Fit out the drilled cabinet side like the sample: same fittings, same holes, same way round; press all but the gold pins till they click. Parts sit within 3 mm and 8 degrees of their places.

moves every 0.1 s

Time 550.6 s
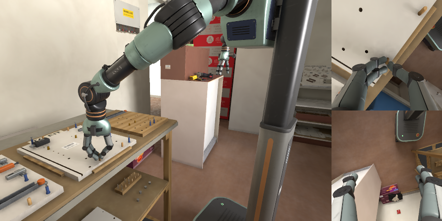C517 R605529587500600500432500426126t500425646i512574647m488574647e683455576 L441584390491599510599509505000t500509645i512492647m488495645e510482366

hold
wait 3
L500500499
hold
L501500499
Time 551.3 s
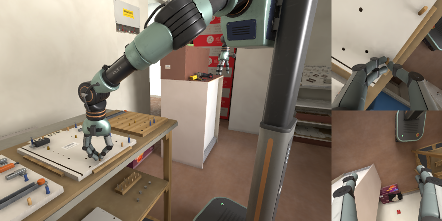C517 R605529587500600500432500426126t500425646i512574647m488574647e683455576 L441585390491599510599509505000t500509645i512492647m488495645e510482366

hold
hold
L500500499
Lt500498499
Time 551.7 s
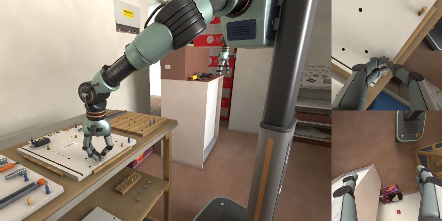C517 R605529587500600500432500426126t500425646i512574647m488574647e683455576 L441585390491599510599509505000t500509645i512492647m488495645e510482366

Lt500499499i500503499
Lt500501500i500499500
Lt500502500i500498500m500498500
Lt500503500i500497500m500496500
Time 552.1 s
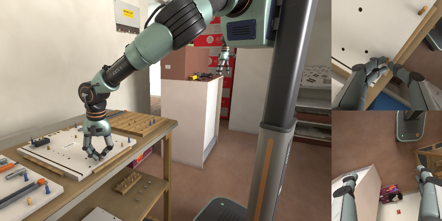C517 R605529587500600500432500426126t500425646i512574647m488574647e683455576 L441585390491599510599509505000t500510645i512491648m488495645e510482366

Lt500504500i500496500m500495500
Lt500506500i500493500m500493501
Lt500504500i500494499m500493501
Lt500503500i500497499
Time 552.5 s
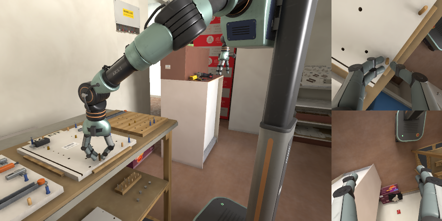C517 R605529587500600500432500426126t500425646i512574647m488574647e683455576 L441585390491599510599509505012t500516645i512485647m488488646e510482366

Lm500496501
hold
hold
L501497499
L501493499498500500500
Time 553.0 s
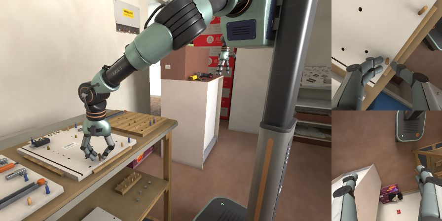C517 R605529587500600500432500426126t500425646i512574647m488574647e683455576 L441585390491599510599509505016t500517645i512484647m488484646e510482366

L500488500496500500500
L500486501493500499500
L500486501490500499500
L500490500491500499500
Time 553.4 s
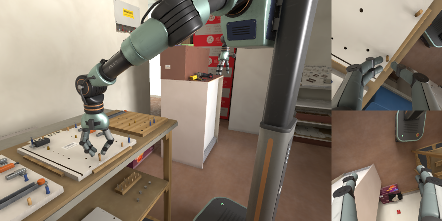C517 R605529587500600500432500426126t500425646i512574647m488574647e683455576 L441580390497600503600503504016t500517645i512484647m488484646e507481367

hold
hold
hold
hold
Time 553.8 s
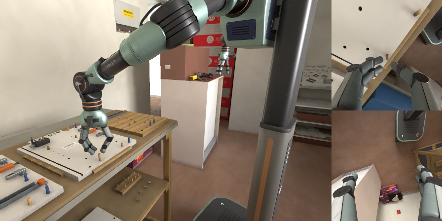C517 R605529587500600500432500426126t500425646i512574647m488574647e683455576 L441579390500600500600500504016t500517645i512484647m488484646e507482368

hold
L501499499
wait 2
L501499500
L497500504
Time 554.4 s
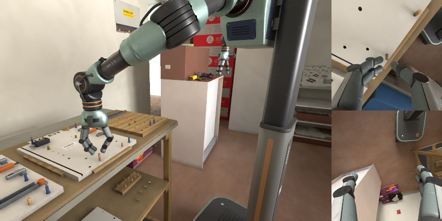C517 R605529587500600500432500426126t500425646i512574647m488574647e683455576 L441579390500600500600500504016t500517645i512484647m488484646e507482368

L494500509
L493500510
L495501507
L498503503
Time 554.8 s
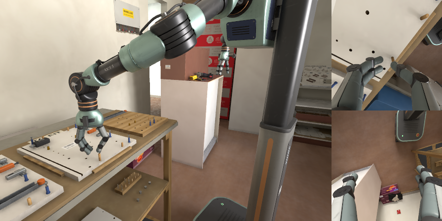C517 R605529587500600500432500426126t500425646i512574647m488574647e683455576 L436579392500600500600500504016t500517645i512484647m488484646e506488372

L500503500
L502504498
L502505497
L502508497
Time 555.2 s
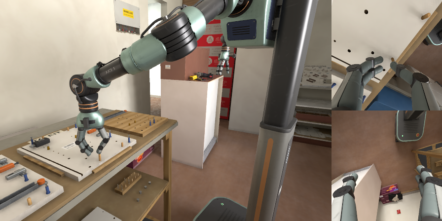C517 R605529587500600500432500426126t500425646i512574647m488574647e683455576 L437581392500600500600500504015t500516645i512484647m488484646e506489373

L501511497t500501501
L501514497
L501515496t500503502
L502514495t500507504
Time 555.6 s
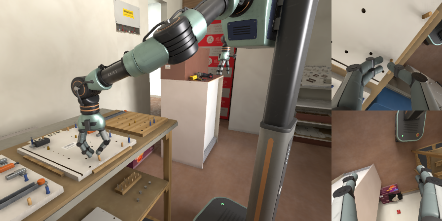C517 R606529587500600500432500426126t500425646i512574647m488574647e683455576 L437583392500600500600500504008t500509641i512484647m488484646e507491375

L502513495t500510506
Lt500513507
Lt500516508
Lt500519508
Lt500521508
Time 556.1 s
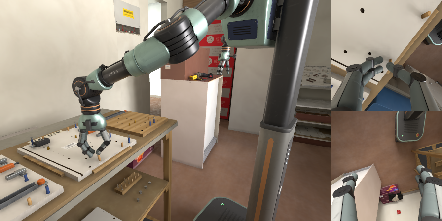C517 R606529587500600500432500426126t500425646i512574647m488574647e683455576 L438583392500600500600500504007t500508641i512484647m488484646e507491374

Lt500523508
L501513496t500524509
L502513495t500522507
Lt500521506
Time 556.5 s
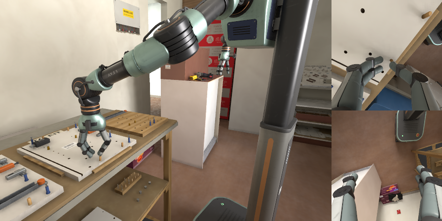C517 R606529587500600500432500426126t500425646i512574647m488574647e683455576 L438583392500600500600500504013t500514644i512484647m488484646e507491374

L503513494t500521506
Lt500522506
hold
hold
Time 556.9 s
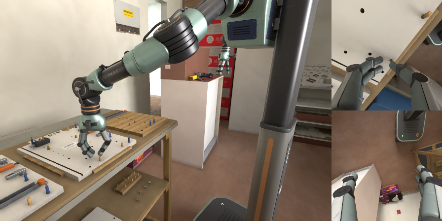C517 R606529587500600500432500426126t500425646i512574647m488574647e683455576 L438583392500600500600500504013t500514644i512484647m488484646e507491374

L503502495t500524506i500498500m500498500
L506493496t500525506
L513487507501501500500t500502500
L525485516501503500500t500487496
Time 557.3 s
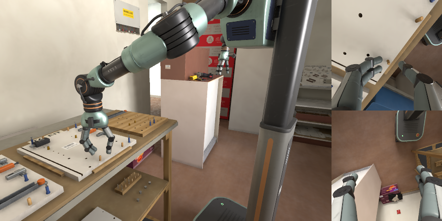C517 R605529586500600500432500426126t500425646i512574647m488574647e683455576 L440580396500600500600500503033t500533649i512482647m488483646e508487371

L538490524502505500500t500484496
L545494529502507501500t500489497
L549498531502508500500
L546498531502509500500
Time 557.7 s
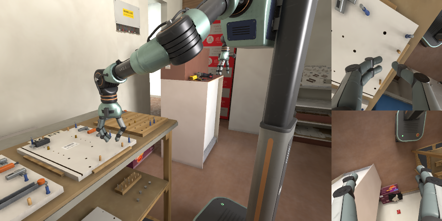C517 R605529587500600500432500426126t500425646i512574647m488574647e683455576 L448578416498600502600502493020t500519646i512482647m488482647e510491372

L546499531502509500500
L547499532502509500500
L547498531502508500500
L548498532502508500500
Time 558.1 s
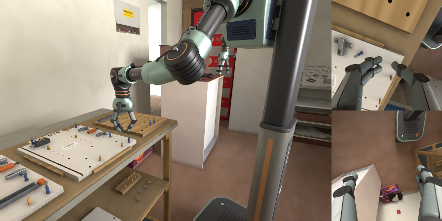C517 R605529587500600500432500426126t500425646i512574647m488574647e683455576 L455578439497600504598504481019t500519646i512482647m488482647e515505382

L548498532502509500500
L547498531502509500500
L546498530502508500500
L547499531502508499500
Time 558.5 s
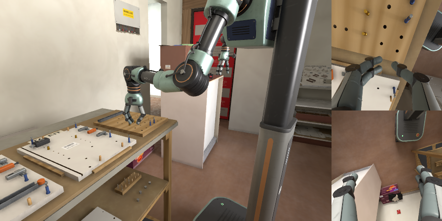C517 R605529587500600500432500426126t500425646i512574647m488574647e683455576 L462577461496600507595506469019t500519646i512482647m488482647e522519400

L547499531502509500500
L546498530502509500500
L546498531502508500500
L544498530502507500500
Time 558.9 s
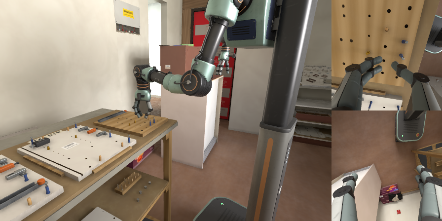C517 R605529587500600500432500426126t500425646i512574647m488574647e683455576 L469577481496600509591508459019t500519646i512482647m488482647e530526422

L539499526501505500500
L532500521501503500500
L522501514
L512502507
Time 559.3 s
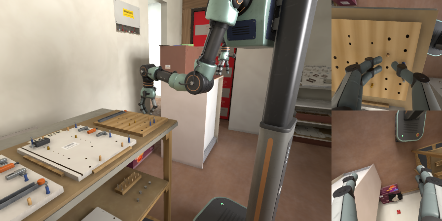C517 R605529587500600500432500426126t500425646i512574647m488574647e683455576 L474577498495599510589509454019t500519646i512482647m488482647e535527437

L505502502
hold
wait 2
L499499499
hold
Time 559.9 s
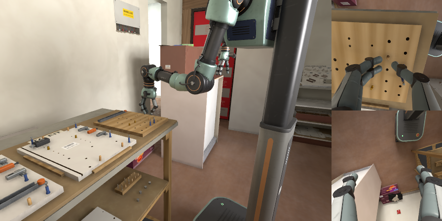C517 R605529587500600500432500426126t500425646i512574647m488574647e683455576 L475578499495599510589509455019t500519646i512482647m488482647e536527439

L498499499
L497499498
hold
hold
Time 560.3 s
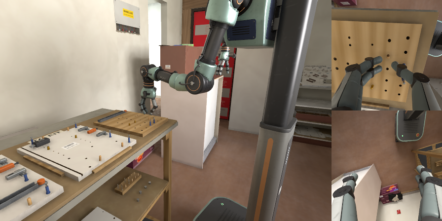C517 R605529587500600500432500426126t500425646i512574647m488574647e683455576 L474578498495599510589509455019t500519646i512482647m488482647e536527438

hold
L500509499
L500519499
L500521499
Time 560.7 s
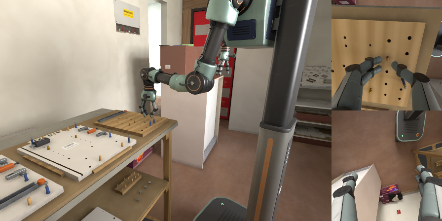C517 R605529587500600500432500426126t500425646i512574647m488574647e683455576 L475583498495599510589509455019t500519646i512482647m488482647e536527438

L499517499
L499511499
L499505498
hold
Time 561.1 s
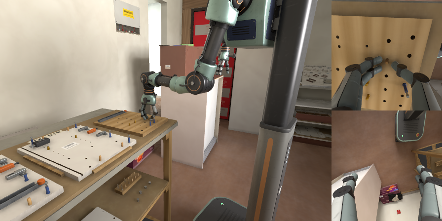C517 R605529587500600500432500426126t500425646i512574647m488574647e683455576 L475587498495599510589509455019t500519646i512482647m488482647e536527438

L500500499
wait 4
Lt500495500i500505500m500505500
hold
Lt500495500i500505500m500505500
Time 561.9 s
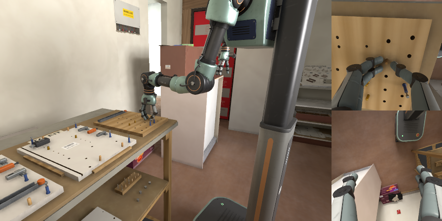C517 R605529587500600500432500426126t500425646i512574647m488574647e683455576 L475587498495599510589509455013t500515646i512485647m488485647e536527439

Lt500495500i500505500m500505500
Lt500495500i500505500m500505500
Lt500495500i500505500m500505500
Lt500495500i500505500m500505500
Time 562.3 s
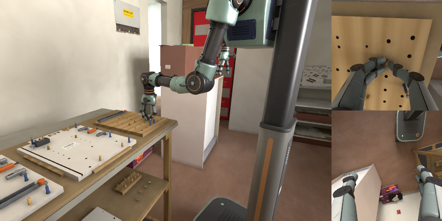C517 R605529587500600500432500426126t500425646i512574647m488574647e683455576 L475587498495599510589509455003t500510646i512490647m488491647e536527439

Lt500500499i500501500m500505500
Lt500496498i500504498m500502499
Lt500493496i500507496m500504497
Lt500489495i500509496m500505497
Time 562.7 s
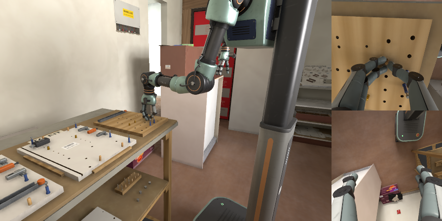C517 R605529587500600500432500426126t500425646i512574647m488574647e683455576 L475587498495599510589509455000t500509645i512491647m488495646e536527439

hold
Li500509496
Li500510496
hold
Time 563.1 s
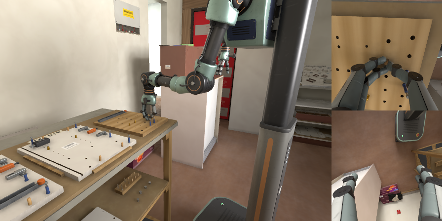C517 R605529587500600500432500426126t500425646i512574647m488574647e683455576 L475587498495599510589509455000t500507644i512491647m488497644e536527438

L499499499t500492497
hold
L499497499t500494498i500508497m500501500
L499494499t500495498i500507497m500500499
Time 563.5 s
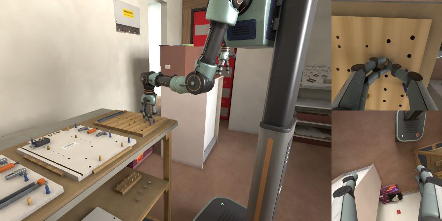C517 R605529587500600500432500426126t500425646i512574647m488574647e683455576 L475586498495599510589509455000t500507645i512491647m488497645e536527438

L499489499t500496498m500499500
L499485499i500506497
L493484496t500497499i500506498
L482484492
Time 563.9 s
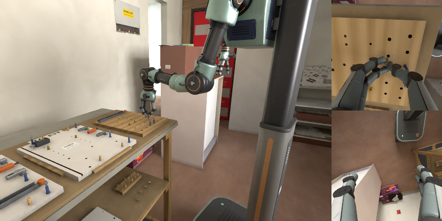C517 R605529587500600500432500426126t500425646i512574647m488574647e683455576 L474581497495599510589509455000t500508645i512490647m488496645e536527438

L468488487m500499501
L455492483t500497499
L449495481
L446495480
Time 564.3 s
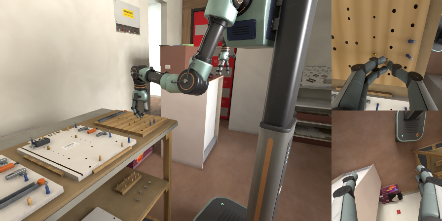C517 R605529587500600500432500426126t500425646i512574647m488574647e683455576 L463578480495599510589509455000t500508645i512491647m488495646e527525424

L446495479499500500500
L447495479
L448495480
L447494480
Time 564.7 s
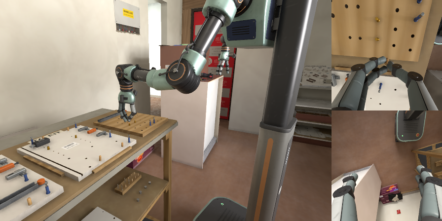C517 R605529587500600500432500426126t500425646i512574647m488574647e683455576 L450576461496599509589508455000t500508645i512491647m488495646e516518407

L447495480
L447495480
L448497480
L448499479500500500500
